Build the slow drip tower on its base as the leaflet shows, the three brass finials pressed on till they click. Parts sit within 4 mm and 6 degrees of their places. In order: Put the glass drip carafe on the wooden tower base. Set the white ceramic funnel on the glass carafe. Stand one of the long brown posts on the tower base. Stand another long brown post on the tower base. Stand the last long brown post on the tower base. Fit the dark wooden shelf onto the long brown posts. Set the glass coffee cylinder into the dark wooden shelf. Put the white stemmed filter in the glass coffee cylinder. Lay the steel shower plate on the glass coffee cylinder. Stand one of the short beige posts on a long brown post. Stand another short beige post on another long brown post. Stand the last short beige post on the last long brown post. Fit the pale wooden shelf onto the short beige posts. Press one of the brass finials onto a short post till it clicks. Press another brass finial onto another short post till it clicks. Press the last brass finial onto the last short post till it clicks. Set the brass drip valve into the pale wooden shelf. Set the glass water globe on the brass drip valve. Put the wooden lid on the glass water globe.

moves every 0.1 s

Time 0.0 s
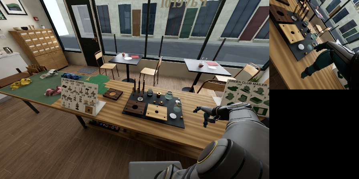C537 R596615327500600500501500600081t513490603i520589604m505589605e538549256 E499538

R500500501
hold
Ri501500500
Rm501500500
Ri502500500m502500500
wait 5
R500497500
R500490500e500491500
R501481501e500482500
R501473501e500475500
R500469501e500473500
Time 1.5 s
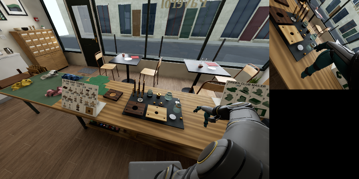C537 R596614327500600500501500600081t513490603i520589604m505589605e538549255 E499538

R500469501e499473499
R500473501e500473500
R500482501e501476501
hold
hold
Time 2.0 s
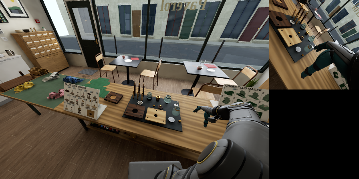C537 R596614327500600500501500600081t513490603i520589604m505589605e538549255 E499538

hold
hold
hold
B504504497
B511511492
B519520486
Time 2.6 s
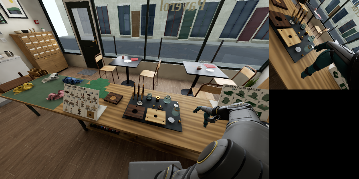C537 R595615327500600500501500600081t513490603i520589604m505589605e537549256 E499538

R498500503 B526527480
B532534475
B538539472
B543543469
B546546466
